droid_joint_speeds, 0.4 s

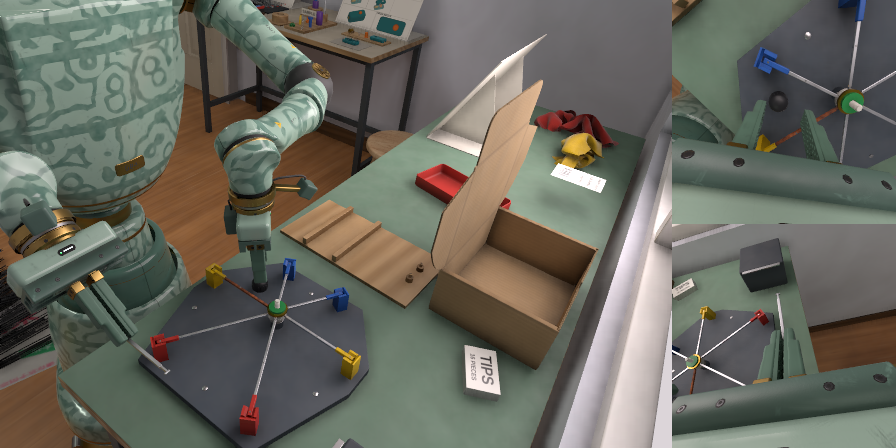R joints 53 63 -71 135 31 -84 -76, 495 -249 160, 82 0 -57, 0 -100 0, 3. L joints 69 11 -78 89 95 -117 -25, 469 9 69, 8 3 -100, 67 -74 3, 43. Torso joints 299. Base. Camera 863 -413 596, -42 68 -60, 81 58 9

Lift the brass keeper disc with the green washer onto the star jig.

[0.00, 0.00, 0.00, 0.00, 0.00, 0.00, 0.00, 1.00, 0.04, -0.06, -0.18, 0.20, -0.46, -0.06, -0.11, 0.61, 0.000, 0.000, 0.000, 0.000]
